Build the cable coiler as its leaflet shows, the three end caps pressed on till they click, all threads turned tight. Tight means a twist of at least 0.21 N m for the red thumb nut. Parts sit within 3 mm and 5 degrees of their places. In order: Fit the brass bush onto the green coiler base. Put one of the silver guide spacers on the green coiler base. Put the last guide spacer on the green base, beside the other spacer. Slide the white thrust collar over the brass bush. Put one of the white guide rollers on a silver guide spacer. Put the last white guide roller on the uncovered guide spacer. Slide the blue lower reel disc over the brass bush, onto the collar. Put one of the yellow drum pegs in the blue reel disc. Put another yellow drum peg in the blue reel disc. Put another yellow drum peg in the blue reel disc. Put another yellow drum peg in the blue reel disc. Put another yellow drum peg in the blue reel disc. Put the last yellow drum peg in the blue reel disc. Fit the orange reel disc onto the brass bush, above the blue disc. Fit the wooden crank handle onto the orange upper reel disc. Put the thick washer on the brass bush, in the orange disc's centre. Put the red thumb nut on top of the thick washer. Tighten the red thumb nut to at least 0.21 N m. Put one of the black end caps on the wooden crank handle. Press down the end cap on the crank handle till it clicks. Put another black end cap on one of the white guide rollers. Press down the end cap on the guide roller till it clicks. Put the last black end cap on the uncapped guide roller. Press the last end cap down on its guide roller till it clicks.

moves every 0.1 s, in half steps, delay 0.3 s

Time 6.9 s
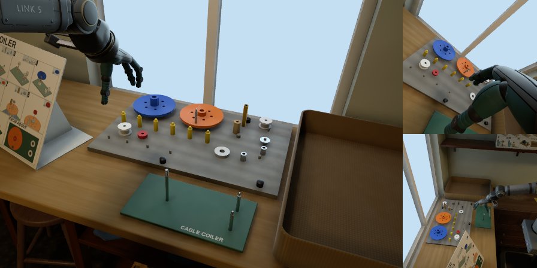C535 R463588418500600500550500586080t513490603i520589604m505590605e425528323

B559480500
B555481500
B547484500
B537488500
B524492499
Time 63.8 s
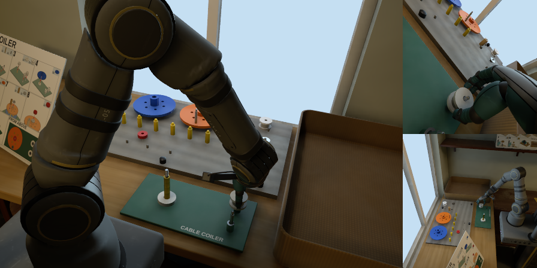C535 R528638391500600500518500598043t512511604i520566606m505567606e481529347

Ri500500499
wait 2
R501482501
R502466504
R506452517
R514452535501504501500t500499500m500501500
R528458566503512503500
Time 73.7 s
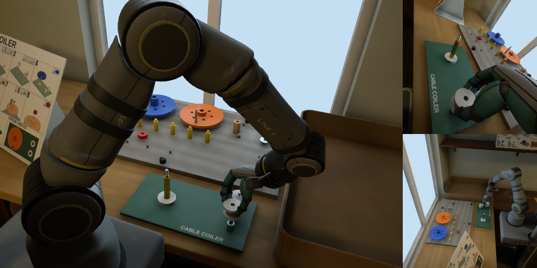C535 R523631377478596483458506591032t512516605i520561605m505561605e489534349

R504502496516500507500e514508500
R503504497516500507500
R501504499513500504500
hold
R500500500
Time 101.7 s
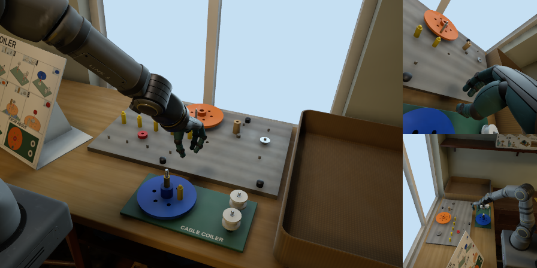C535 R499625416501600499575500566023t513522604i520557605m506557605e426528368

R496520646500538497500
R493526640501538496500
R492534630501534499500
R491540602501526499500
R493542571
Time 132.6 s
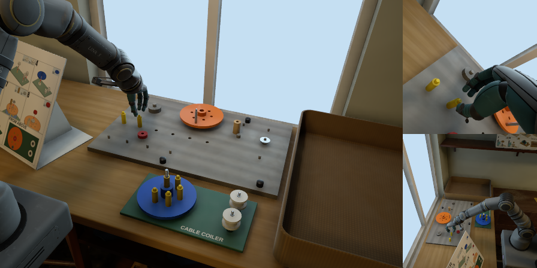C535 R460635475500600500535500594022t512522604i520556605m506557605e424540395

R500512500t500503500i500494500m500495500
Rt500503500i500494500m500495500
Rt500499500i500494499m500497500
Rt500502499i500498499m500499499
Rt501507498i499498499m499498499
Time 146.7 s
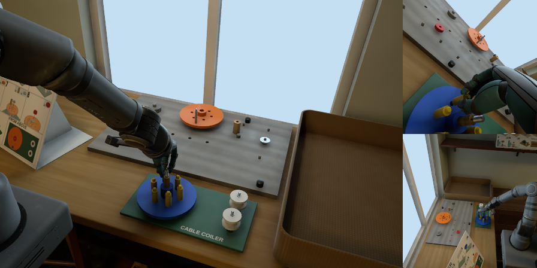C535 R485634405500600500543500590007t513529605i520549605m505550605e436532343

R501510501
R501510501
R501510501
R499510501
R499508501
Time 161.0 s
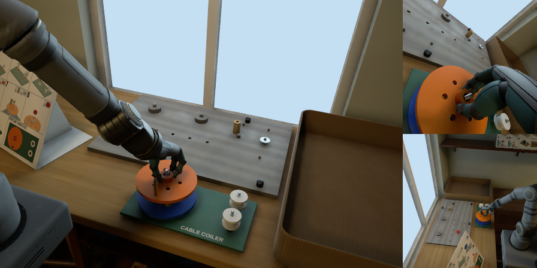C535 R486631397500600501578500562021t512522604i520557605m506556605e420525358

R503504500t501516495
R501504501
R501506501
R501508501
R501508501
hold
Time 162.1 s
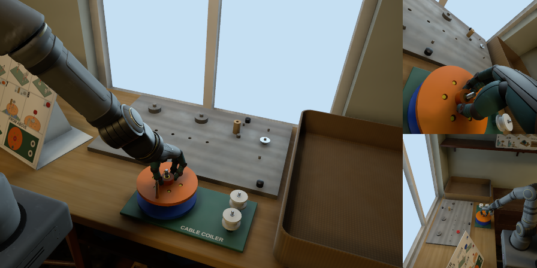C535 R487632397500600501578500563021t512522604i520557605m506556605e422526358

R500500500500504500500
R501502501t501512497i499494498m500495498
Rt500504499i500498499m500498499
Rt500499500i500501500m500501500
Rt500499500i500501500m500501500
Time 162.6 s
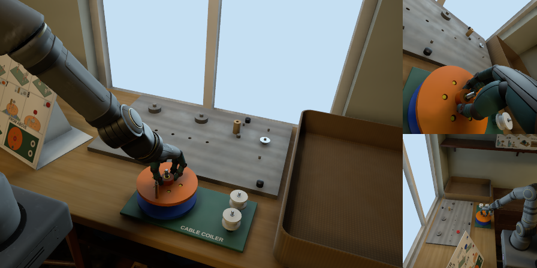C535 R487632397500600501579500562021t511522604i520557605m506556605e422526358

Rt500498500i500502500m500502500
Rt500498500i500503500m500503500
Rt500494500i500506500m500506500
Rt501492500i500506500m500506500
Rt501492500
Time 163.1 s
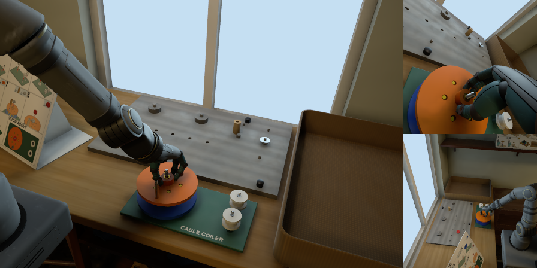C535 R487633397500600501579500561025t511520604i520559605m506558605e422526358

Rt502493500m500503500
hold
Rt501499500
Rt500502500
Rt500505500i499498500m500499500
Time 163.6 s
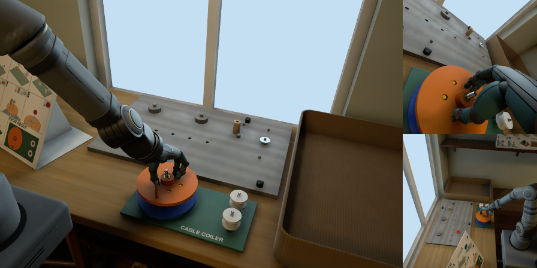C535 R487633397500600501579500561040t513512604i520565605m506564605e423526358

Rt500510499i499496499m500496499
Rt501514498i499493499m500494499
Rt500511498i500495499
R500496503t499494501i501503501m500503501
R500480503t499491501
R500460503t499490502i500505501
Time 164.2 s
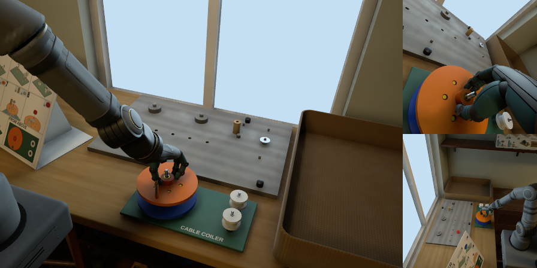C535 R487633397500600501579500562026t513521603i519560605m506561604e423526358

R501434501t500496500
R500418500t501500500
R500418497
R498432496t500501500
R498456496
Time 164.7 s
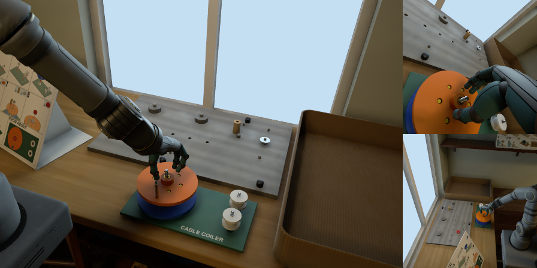C535 R487626398501600502579499562039t512512605i520565606m506564605e418525358

R499478499499502501500
R500492500
hold
hold
hold
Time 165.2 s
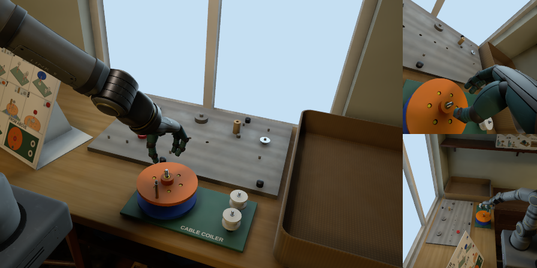C535 R487615397500600501579499561038t513514604i520565606m506564605e407524359

hold
B499493500
B498480500
B497464500
B496452500
B495443499
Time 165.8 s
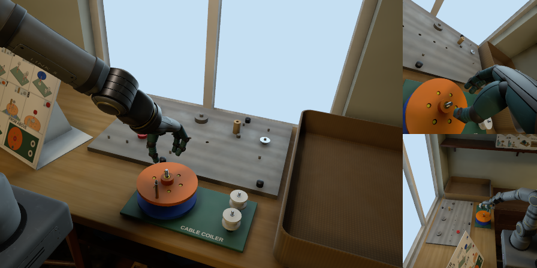C535 R487615397500600501579499561038t513514604i520565606m506564605e407524359

B494439499
B494438500
B495442500
B496449500
B496460500
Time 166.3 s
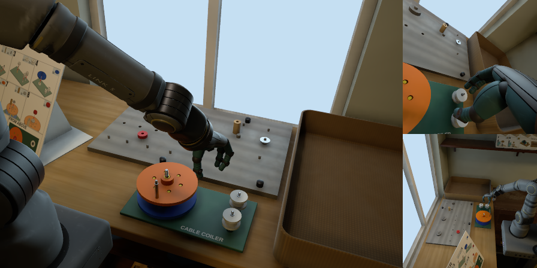C535 R513615384500600501579499561038t513514604i520565606m506564605e430524348

B497474500
B499488500
hold
hold
hold
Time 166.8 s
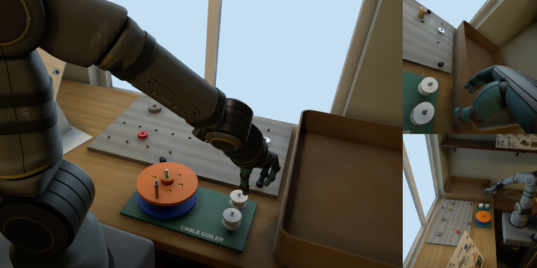C535 R533615375500600501579499561038t513514604i520565606m506564605e451524338

hold
R501490501
R501478501
R501470501
R500470500
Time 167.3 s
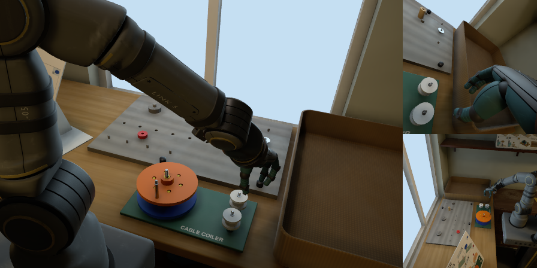C535 R532615375500600501579499561038t513514604i520565606m506564605e452524337

R500478500
hold
hold
hold
hold
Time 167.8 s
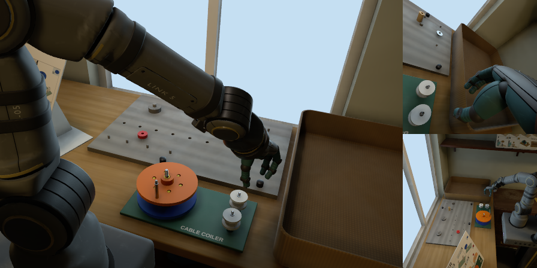C535 R532610375500600501579499561038t513514604i520565606m506564605e449524338

hold
hold
R503500503
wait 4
R504496507
R510490518504498501500
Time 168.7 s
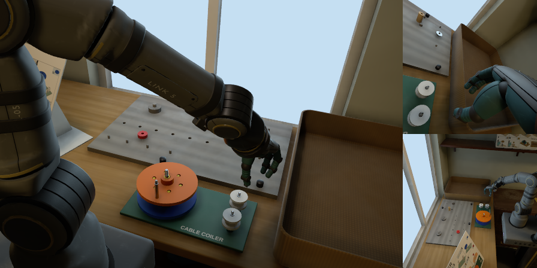C535 R532610375500600501579499561038t513514604i520565606m506564605e449524338

R522478538510494501500
R535468559514490502500
R550458578518486504500
R562452598523484505500
R571452614524480507500e596514509
R575456627521480507500e605522526
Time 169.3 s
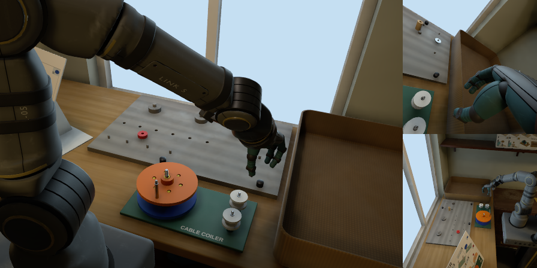C535 R536607381499600506577497563038t513514604i520565606m506564605e452524338

R574468640517478508500e609534548
R569482651511476505500e605544570
R556498661506474503500e597558590
R539512670500472500500e582568606
R518524678494470497500e562578617
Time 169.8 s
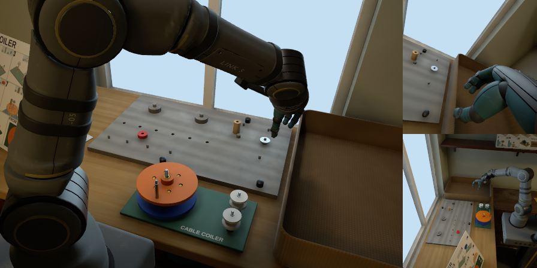C535 R549598405492598519569492572038t513514604i520565606m506564605e470526340

R493532681488466492500e541584625
R465538679486464489500e520588624
R440540673484464485500e499588617
R423540659484466482500e484582604
R413536641485468483500e475574590
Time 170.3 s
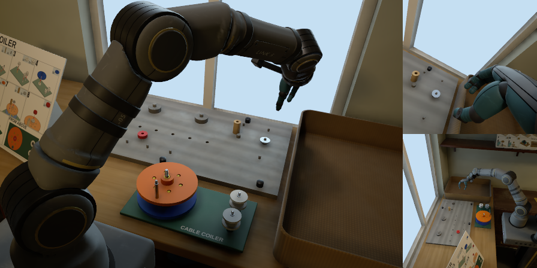C535 R555601437488598514553494585038t513514604i520565606m506564605e486540360

R414532617488470483500e472564573
R424526588491476486500e474548556
R445518561493482490500e480538536
R467508535497490494500
hold
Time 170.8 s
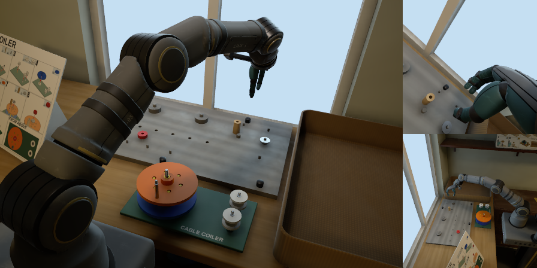C535 R540608465497600502532499595038t513514604i520565606m506564605e484555380

R494500506
hold
hold
hold
hold
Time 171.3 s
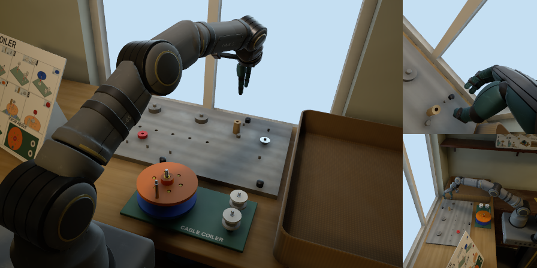C535 R535610471500600500527500596038t513514604i520565606m506564605e482560384

hold
hold
R500498497
hold
R500498497
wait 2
R500514500
R500532500
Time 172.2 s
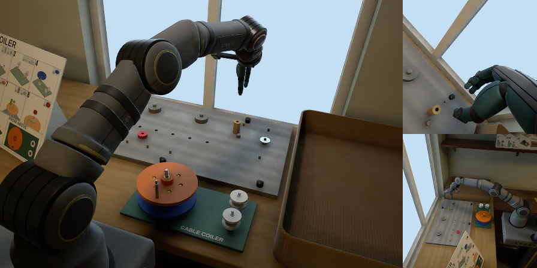C535 R535610471500600500526500596038t513514604i520565606m506564605e481559384

R500562500
R499584499t500503500i500497500m500497500
R499596499i500498500m500499500
R499600499t501509499i500495499m500496499
R499584499t500501500i500499500m500499500
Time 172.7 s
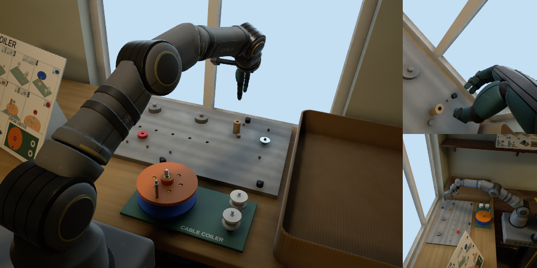C535 R535616471500600500527500596038t513514604i520565606m506564605e481560384

R500566500t500506499i500496499m500496499
R501540499t499498500i501500500m500500501
Ri500501500
Ri500501501
Ri500501500
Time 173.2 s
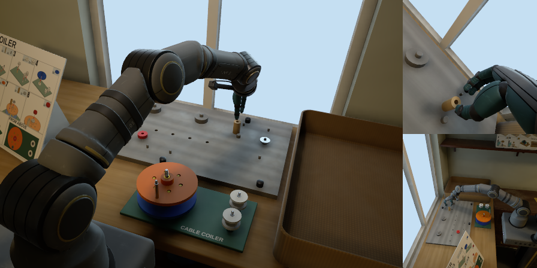C535 R534632471500600500527500596027t513520604i520560605m506560604e483564386

hold
hold
R500514500
R499528501t500502500i500498500m500497499
R499538501t500504500i500496500m500494499
R499534501i500496500m500495500
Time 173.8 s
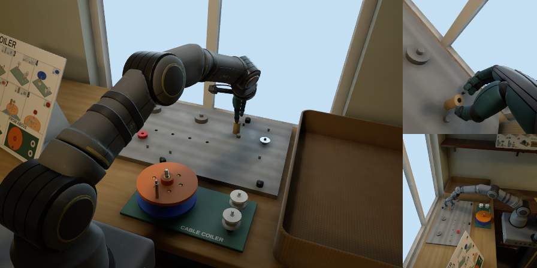C535 R534634471500600500527500596031t512518604i520561605m506561606e483565386

R500522500t500504500i500496500m500496500
Rt500503500i500496500m500496500
Rt500503500i500496500m500495500
Rt500503500i500496500m500495500
Rt500503500i500496500m500495500
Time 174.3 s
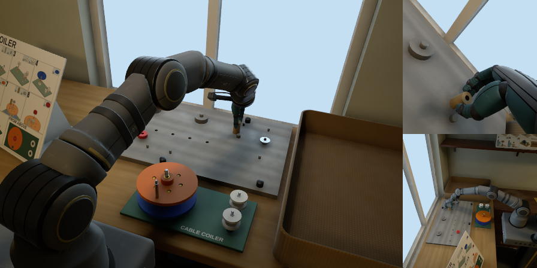C535 R534640471500600500527500596021t513522604i520557605m506555605e484568387

Rt500499500i500495500m499500500
Rt500503499i499499499m500499499
Rt501508498i499498499m500497498
R500498500t501507498i499500499m500498499
R500484500t501504499
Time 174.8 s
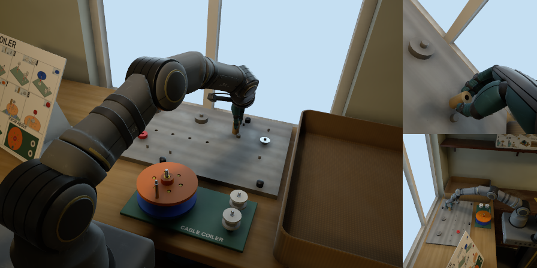C535 R534640471500600500527500596016t513522605i521552606m505551605e484568387

R498468496500498500500t500504499
R491444483500494500500i500497499
R482428466500488500500t500505499
R469420443500476500500m500497499
R457422423500464500500
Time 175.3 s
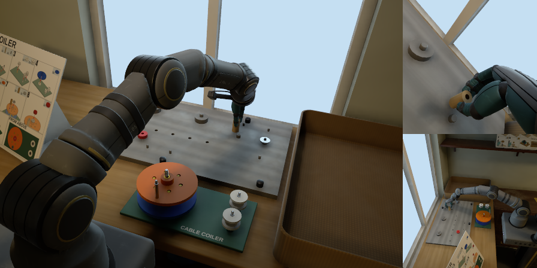C535 R534638471500600500526500597015t513524604i520553605m505551605e484567387

R447430408499456501500t500506499e484400427
R440440398499452501500t500507499
R434448393499450501500m500497499
R434454390499448501500i499496500m500496499
R432460386499448501500
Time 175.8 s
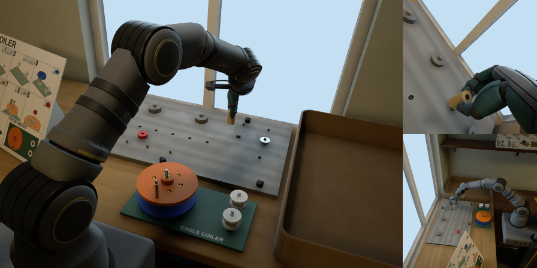C535 R527624459500600500507500600015t513524604i520553605m505551605e482551377

R431464384499448501500
R429470383499448501500
R428472381499448501500
R426476380499448501500
R426478377499448501500
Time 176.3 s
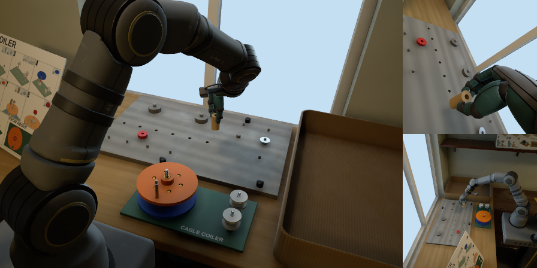C535 R514615437501600500474500597014t513524604i520553606m506550605e477536362

R426480377499448501500
R426482377499448501500
R426486380497448503500
R428490381497450503500
R431498384497456503500
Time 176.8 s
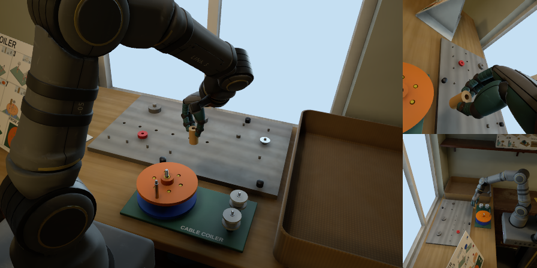C535 R500611414501600501443500582014t513524604i520553606m506550605e468527348

R437504390499462501500
R448512409499474501500
R460518434
R476516461
hold
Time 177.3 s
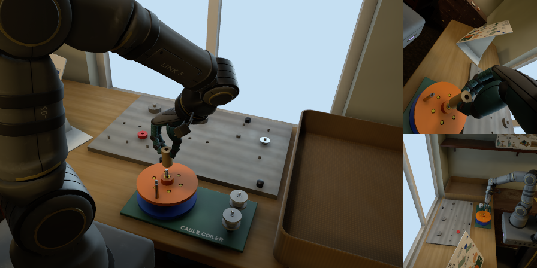C535 R486610391501600501421500561014t513524604i520553606m506550605e456524337

R498504493499498501500
hold
hold
hold
hold
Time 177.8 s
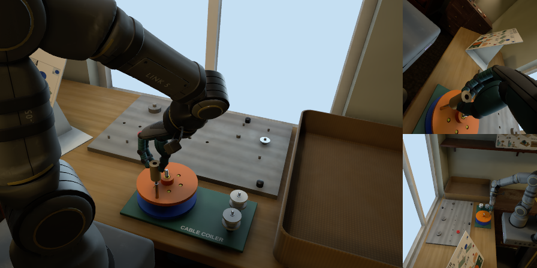C535 R482612384500600500418500558014t513524604i520553606m506550605e452524334

hold
hold
R500500503
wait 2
R502506504496500502500
R502510507492502500500
R500514508489502495500
R497516509488500492500
R496516507491500489500
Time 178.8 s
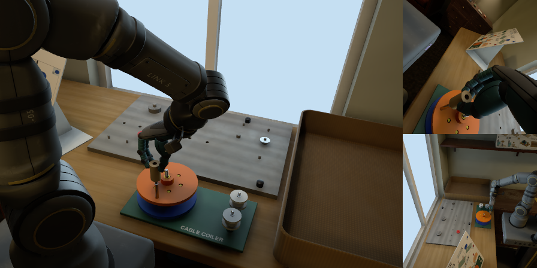C535 R482613385500600499418500557014t513524604i520553606m506550605e452524334

R496514504494500492500
R499510501
R500508500
R503506500499500499500
R504504498500500500500
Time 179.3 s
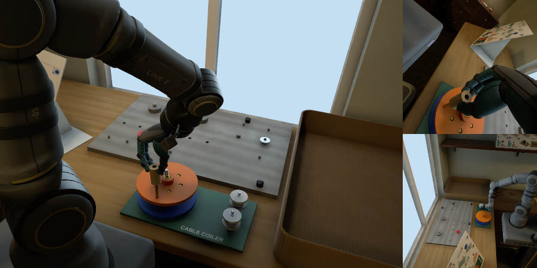C535 R482616386505600493419508558014t513524604i520553606m506550605e453524335

R507502498503500506500
R507500498507500510500
R507502498509500514500
R506504497509500514500
R504504498507500510500
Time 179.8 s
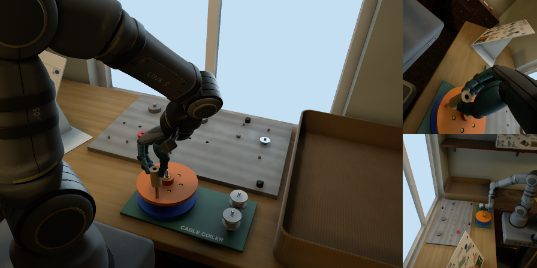C535 R482617385504600493419507558014t513524604i520553606m506550605e453524335

hold
hold
hold
hold
R500512500
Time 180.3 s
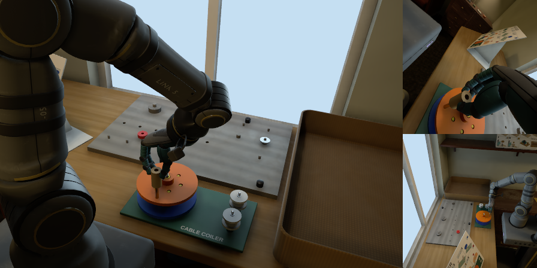C535 R483617385498600498418499558014t513524604i520553606m506550605e456524337

R499528501
R497542500
R499548501
R499542501
R500532500
hold
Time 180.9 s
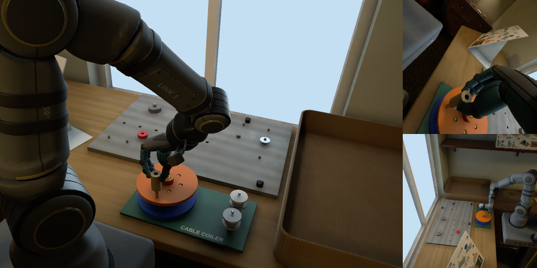C535 R482620385497600498419499558014t513524604i520553606m506550605e458524339

R500508500t501506499i500497499m500498499
Rt500502500i500499500m500499500
Rt500499500i500501500m500501500
Rt500499500i500502500m500501500
Rt500498500i500502500m500502500
